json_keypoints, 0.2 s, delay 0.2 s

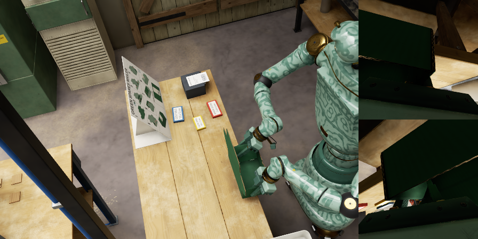R 542 -64 854, 72 -8 -69, 28 94 19, 43. L 565 142 831, 53 -6 -85, 11 99 -1, 9. Base. Camera 882 823 2316, -7 -63 -78, -95 29 -15
{"right": {"points": [455.9, -55.4, 936.4, 533.2, -94.3, 847.4, 551.2, -34.6, 859.6]}, "left": {"points": [501.6, 150.0, 933.2, 566.3, 157.0, 831.3, 563.1, 127.9, 831.4]}, "base": [0.0, 0.0, 0.000]}

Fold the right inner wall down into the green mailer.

{"right": {"points": [487.8, -67.2, 940.2, 552.4, -89.9, 840.4, 556.2, -57.6, 840.7]}, "left": {"points": [501.2, 151.3, 929.5, 565.8, 151.6, 827.9, 563.3, 131.8, 828.2]}}
